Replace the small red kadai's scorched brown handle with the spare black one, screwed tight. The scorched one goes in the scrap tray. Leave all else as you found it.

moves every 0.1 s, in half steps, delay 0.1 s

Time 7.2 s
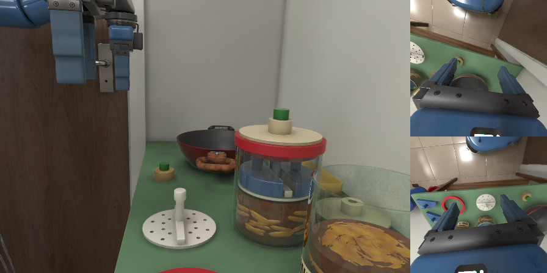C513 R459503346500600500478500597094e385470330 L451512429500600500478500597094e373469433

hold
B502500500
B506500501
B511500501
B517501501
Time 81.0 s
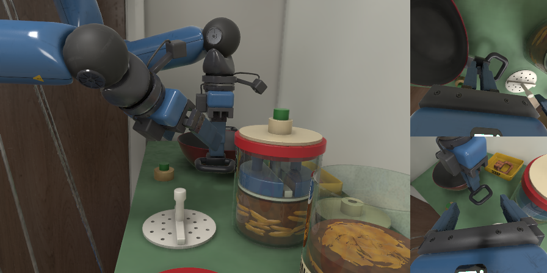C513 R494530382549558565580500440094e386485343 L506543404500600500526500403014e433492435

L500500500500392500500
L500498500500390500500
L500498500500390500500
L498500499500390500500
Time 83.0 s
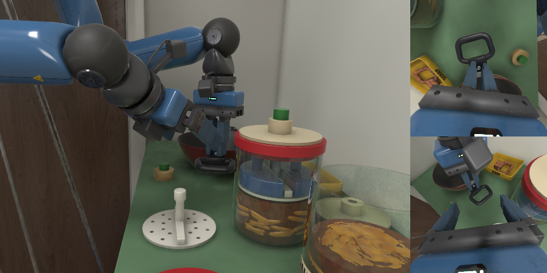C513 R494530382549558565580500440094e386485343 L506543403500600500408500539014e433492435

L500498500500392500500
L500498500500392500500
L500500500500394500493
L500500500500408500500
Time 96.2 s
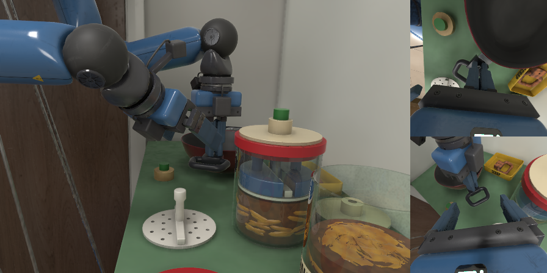C513 R494530382549558565580500440094e386485343 L505543403500600500598500519008e432492436

L500500500500600497500
L500500500500600500500
L500500500500600500500
L501500498500600500500
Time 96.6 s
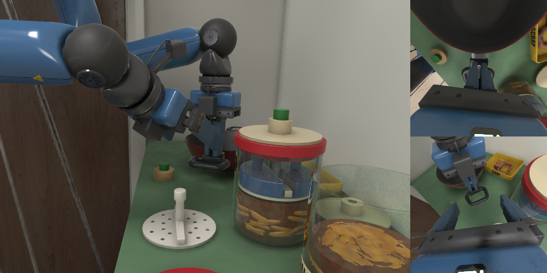C513 R494530382549558565580500440094e386485343 L504543404500600500585500447008e432492436

L503500500500600500500
L502500501500602500500
L500500500498598499500
L500500500498584499500
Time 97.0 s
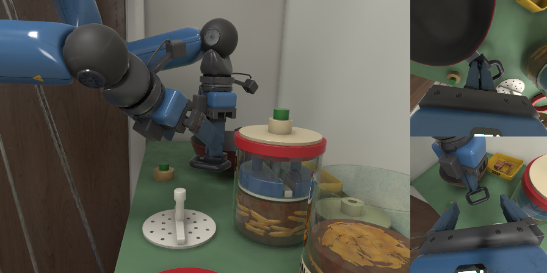C513 R494530382549558565580500440094e386485343 L505543404500600500525500403008e432492436

L500500500500564500506
L500500497500536500500
L500500497
hold
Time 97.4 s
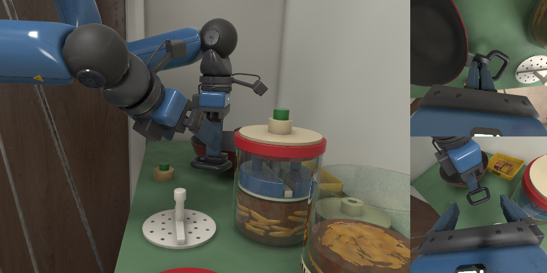C513 R494530383549558565580500440094e386485343 L505543404500600500477500403013e432492436

hold
hold
R499498504501502498500 L500480503
R501496508501506498500 L503460510500498500540
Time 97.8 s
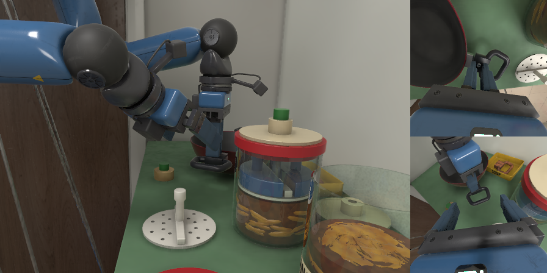C513 R495530382549558565580500439094e386485343 L504543404500600500477500403014e432492436

R504498511500510500500 L516456535500486497500
R506498515499512502500 L526460561501472496500
R508496519499516502500 L532464576499466494500
R508494519500516500500 L533468581499464494500
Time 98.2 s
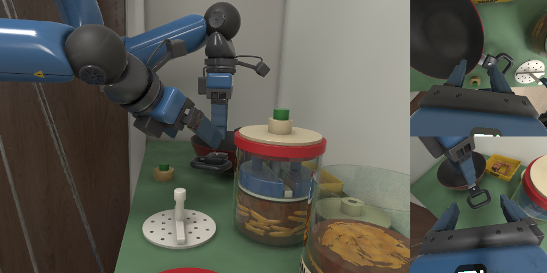C513 R496529386555558560573500432094e386485333 L509532415503600499494500400054e433492439

R507494518501514498500 L533470581499464494500
R508494516501512498500 L533470581501464493500
R505494514500510500500 L533470581501464493500
R504496511500508500500 L533470581501464496500
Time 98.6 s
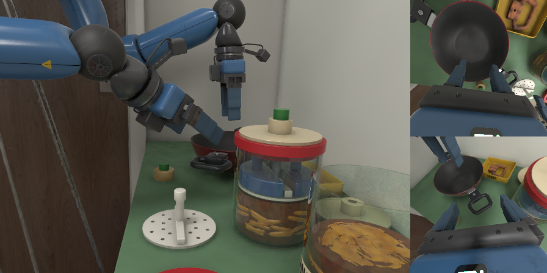C513 R497528389561557555567500426094e388484326 L516527431508600500519499402054e435492442

R504498508500506500500 L533470579501466496500
R502498504500504500500 L529472573499468494500
L522478557501476496500
L515484537502484497500
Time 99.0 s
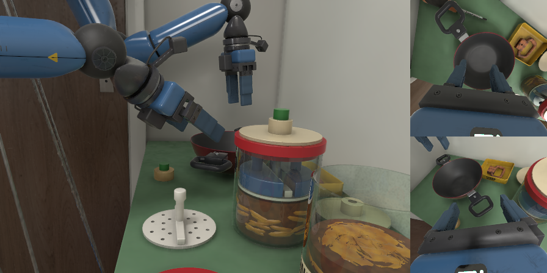C513 R498527391563557553564500423094e391485322 L523520448511599502543497410054e441490447

L507492518501492498500
R500500500
hold
hold
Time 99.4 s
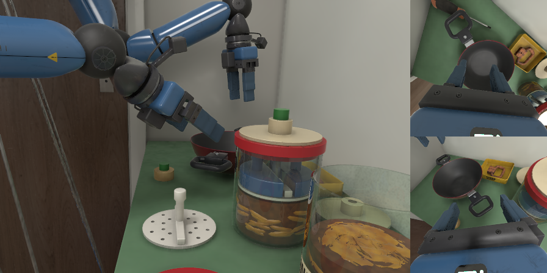C513 R498527391563557553564500423094e391485322 L524519452512599503547497412054e442489449

hold
R500510500e500510497 L500510500e500510500
R500526500e500526497 L500526500e500528500
R500540500e500538497 L500540500e498540499
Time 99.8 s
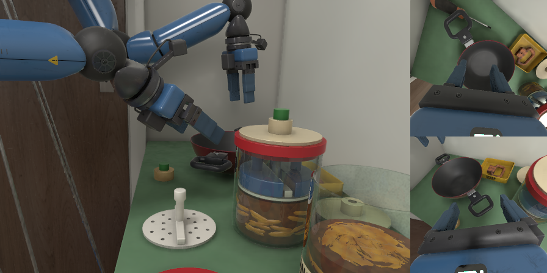C513 R498529391563557553564500423094e391486322 L524521451512599503547497412054e442490448

R500548500e501540498 L500548500e497542500
R500548500e501540498 L500550500e496542499
R500540500e500540497 L500542500e498540499
R500534500e500540497 L500532500e502540501
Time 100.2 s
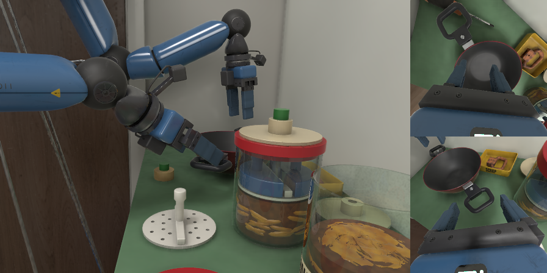C513 R498541391563557553564500423094e392497322 L524532451512599503547497412054e442501448

R498524499e500536497 L500520500e504536501
L500508500
hold
hold
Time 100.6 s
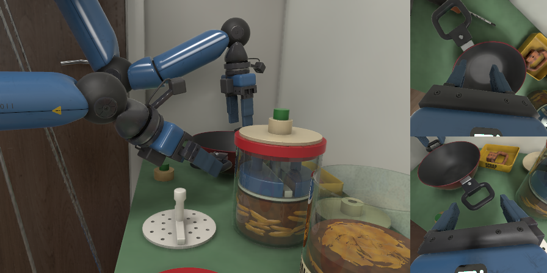C513 R498544391563557553564500423094e391501322 L524535452512599503547497412054e442505448

hold
hold
R515504514500504500500 L500500500496474499500
R529510525 L500500500494446498500
R530514526500504500500 L500500500491424498500
